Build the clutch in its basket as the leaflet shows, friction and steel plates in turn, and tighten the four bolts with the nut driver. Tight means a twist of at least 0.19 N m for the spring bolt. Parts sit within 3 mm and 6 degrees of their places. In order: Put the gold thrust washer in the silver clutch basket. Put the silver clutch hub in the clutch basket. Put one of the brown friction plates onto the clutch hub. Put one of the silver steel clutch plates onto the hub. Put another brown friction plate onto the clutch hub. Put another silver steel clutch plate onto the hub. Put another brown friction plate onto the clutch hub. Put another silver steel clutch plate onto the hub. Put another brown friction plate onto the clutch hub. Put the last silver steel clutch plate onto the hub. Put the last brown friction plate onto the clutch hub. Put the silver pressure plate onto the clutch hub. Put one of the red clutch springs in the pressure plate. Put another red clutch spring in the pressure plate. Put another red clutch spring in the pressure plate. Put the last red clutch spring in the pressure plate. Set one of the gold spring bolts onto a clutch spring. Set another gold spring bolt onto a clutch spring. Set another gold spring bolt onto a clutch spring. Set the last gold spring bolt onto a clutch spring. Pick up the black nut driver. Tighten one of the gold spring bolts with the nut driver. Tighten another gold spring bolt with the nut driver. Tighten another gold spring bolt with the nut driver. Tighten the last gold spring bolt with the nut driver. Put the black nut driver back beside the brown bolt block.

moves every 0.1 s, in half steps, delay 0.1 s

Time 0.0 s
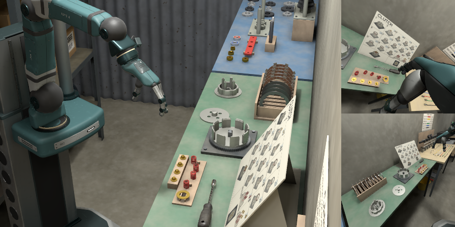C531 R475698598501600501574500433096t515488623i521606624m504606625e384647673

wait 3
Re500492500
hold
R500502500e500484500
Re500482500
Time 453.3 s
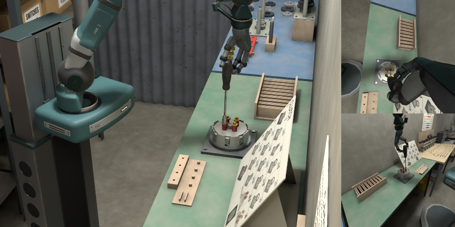C531 R537689640447580470569560539038t515520624i524574625m506573625e458615636

R501500487500618500500
R498500486500618500500
R494500487500618500500
R493500490500618500500
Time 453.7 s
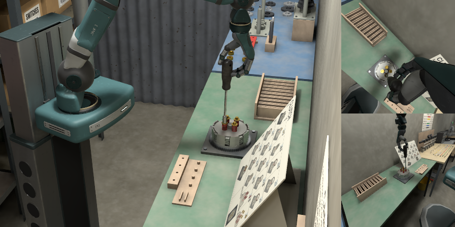C531 R537689640443580520575560473038t515520624i524574625m506573625e456614633

R491500490500618500500
R488500493501618502500
R486500496501618502500
R487500499501618502500
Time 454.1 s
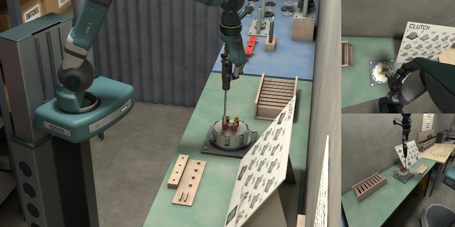C531 R536689639478580556529560426038t515520624i524573625m506573625e450610632

R488500501501618502500
R488500503500618500500
R490500507500618500500
R490500509500618500500
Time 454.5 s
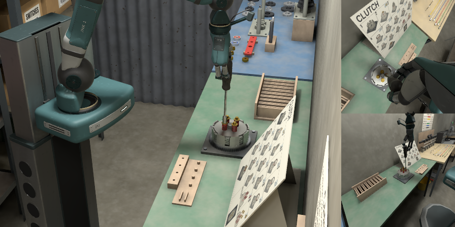C531 R535689639528580553463560429038t515520624i524573625m506573625e443608633

R493502510501618502500
R495500512500608500500
R500500508500570500500
R501500504500528500500
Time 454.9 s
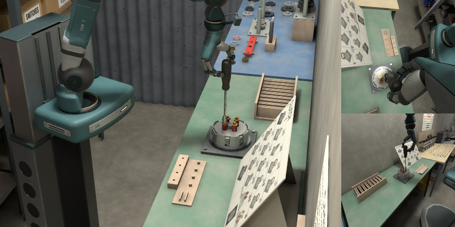C531 R535689640558580516423560479038t515520624i524573625m506573625e440607634

hold
hold
Rt501508499i499496499m500495499
R502498499499496498500t500503500i500499500m500498500
R501496498499484498500t500499500i500501500m500501500
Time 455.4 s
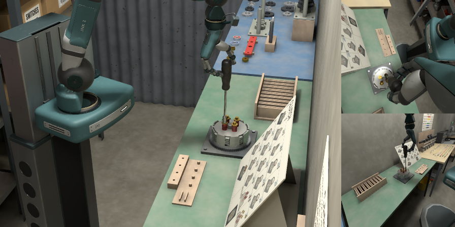C531 R535689640558580514422559481038t515520624i524573625m506573625e441607635

R501496496499466498500t500497500i500503500m500503500
R502494491499432498500t500495500i500504500m500505500
R505494488500400500500t500493500i500507500m500507500
R509498489500384500500t500496500i500505500
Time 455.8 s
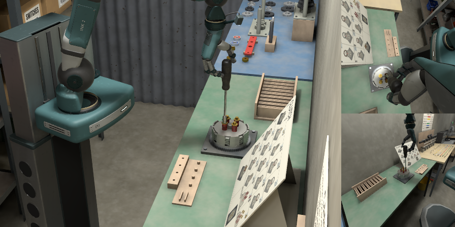C531 R535689640552580529430560461044t515517624i524577625m506576625e440607634

R510500493500380500500
R511502495500378500500
R510500497500380500500
R513500501499380498500
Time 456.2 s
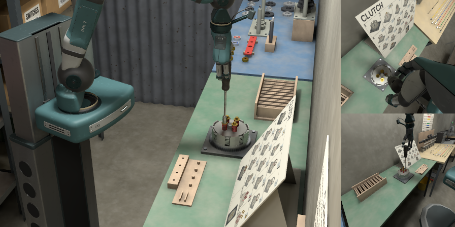C531 R535688639512580559483560422053t515513624i524581625m506581625e444608632

R511500503499378498500
R510500505500380500500
R509500508500380500500
R507500510500380500500
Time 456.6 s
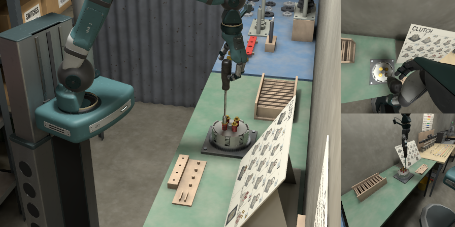C531 R536688639458580543556560443054t515513624i524582625m506581625e453612632

R506500513500380500500
R502500514500380500500
R499500513500378500500
R497500511500378500500
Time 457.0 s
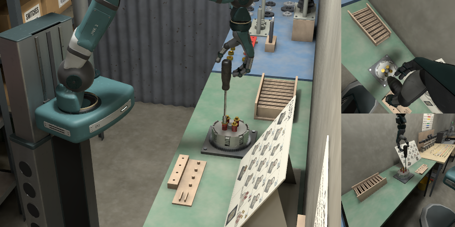C531 R536688640440580496580560506054t515513624i524582625m506581625e458614634

R495500510500380500500
R491500511500380500500
R488500510500380500500
R487500506500380500500
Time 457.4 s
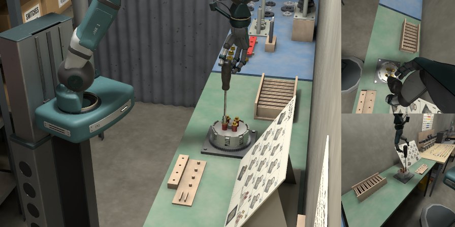C531 R536688640460580455553560560054t515513624i524582625m506581625e457614636

R488500501500380500500
R487500499500380500500
R487500498501380502500
R488502495501380502500
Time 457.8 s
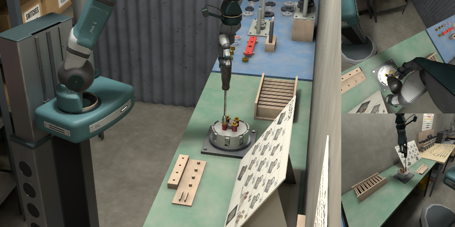C531 R535688641509580440489560579054t515513624i524582625m506581625e451611637

R490504493500380500500
R491506490500380500500
R492504488500388500500
R498502492500428500500
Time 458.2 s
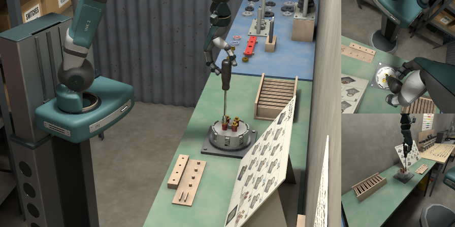C531 R535689640551580468432560542054t515513624i524582625m506581625e444608636

hold
hold
hold
hold
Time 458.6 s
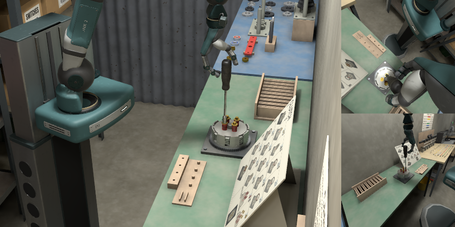C531 R535690640559580486423560519054t515513624i524582625m506581625e442608636

hold
R498500499
hold
hold
hold
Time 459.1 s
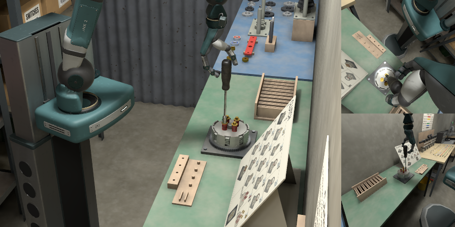C531 R534690640559580486423560519054t515513624i524582625m506581625e442608635

Rt501506500i499495500m500495500
hold
Ri500495500m500495500
Rt500504500i500495500m500495500
Ri500495500m500495500
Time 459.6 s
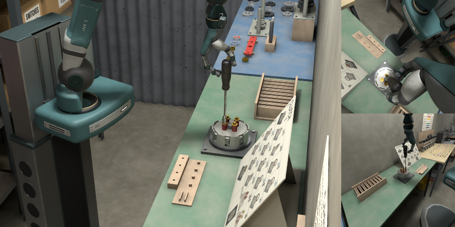C531 R534690640559580486423560519043t515518624i524576625m506576625e442608635

Rt500503500i500495500m500495500
Rt500503500i500495500m500495500
Rt500498500i500495500m500495500
Rt500505499i500498499m500497499
Rt501518496i499493498m500492497
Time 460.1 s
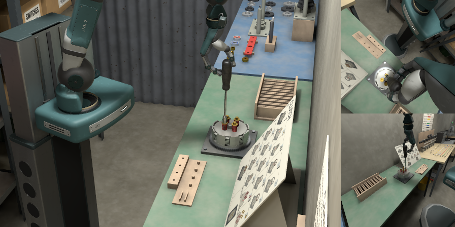C531 R534690640558580486422560519037t515519624i524570626m506571626e442608636

Rt503531492i498488497m499488495
Rt503531491i498486497m499484494
R502500501500506500500t502527491i498484496m499481493
R505502505499540498500t501524492
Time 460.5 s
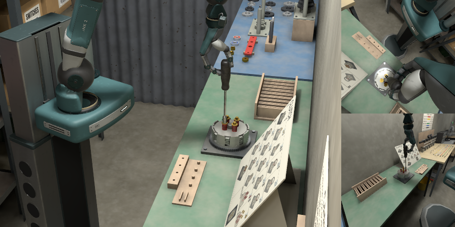C531 R534689640558580485422559519030t516527623i523571625m506573625e442608636

R509500508499578496500
R511500509498598494500
R512502507498596494500
R509502502500562494500
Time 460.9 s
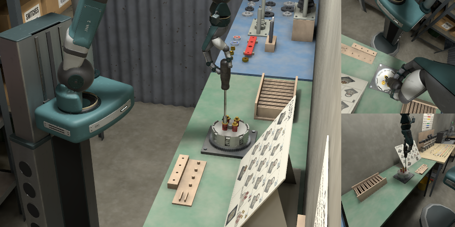C531 R534689641544581461437559551029t515527623i523570625m506573625e446609637

R506502498500526494500
hold
hold
R508502498501542496500
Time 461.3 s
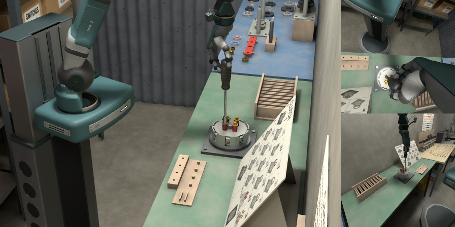C531 R534689641532580450454560566029t515527623i523570625m506573625e448610637

R512502499499584496500
R515502500499604496500
R513502496499598496500
R509502493499564496500
